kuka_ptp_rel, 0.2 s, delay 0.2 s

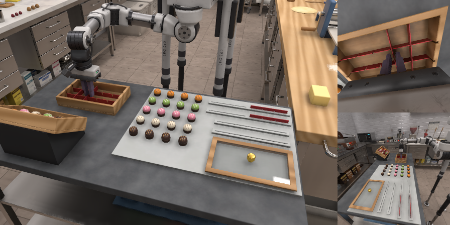R joints 83 98 -87 101 -82 92 13, 668 -270 31, -1 -1 -100, 9 -100 1, 13. Torso joints 614. Base. Camera 1403 371 603, -75 -30 -59, -37 93 0

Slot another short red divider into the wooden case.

PTP_REL {A1 -0.45, A2 1.93, A3 2.31, A4 0.43, A5 2.42, A6 1.79, A7 -0.15}
